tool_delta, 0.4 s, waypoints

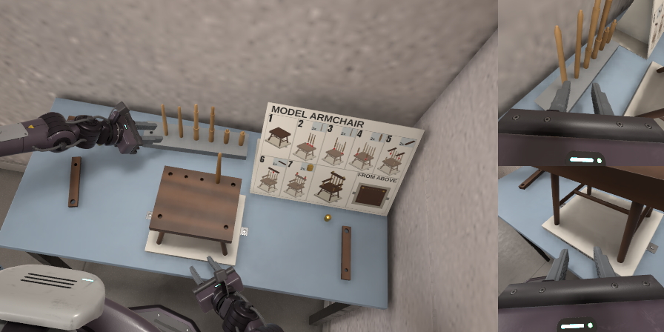R -4 1118 254, -43 58 69, 85 0 53, 40. L -154 1074 617, 73 58 37, 45 0 -89, 34. Base. Camera 1191, 9 89 44, 99 -10 0

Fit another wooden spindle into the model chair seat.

R500500500500500500500 L472465518497501502500 B500500500
